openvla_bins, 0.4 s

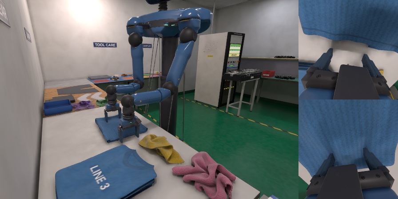R -271 148 1151, 1 96 29, -87 15 -46, 92. L -116 223 891, 0 95 30, 84 -16 51, 94. Base. Camera 1278, -1 -96 -29

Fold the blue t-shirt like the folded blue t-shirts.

128 128 128 128 128 128 249 132 112 129 128 105 121 255 128 128 128
